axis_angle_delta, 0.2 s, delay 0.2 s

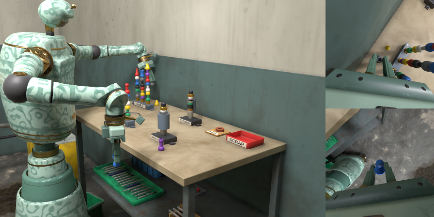R 409 -488 902, -1 0 -100, 25 -97 -1, 25. L 532 516 1000, 38 -26 -89, -57 -82 0, 18. Base. Camera 540 -1540 1347, 3 97 -25, 100 -3 -1

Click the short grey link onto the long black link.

right position: 0.0 0.0 0.0; rotation: 0.18 -0.97 -0.17 0.1; gripper: 0.0
left position: -1.2 -1.4 9.3; rotation: -0.04 -0.03 -1.00 4.0; gripper: 0.0
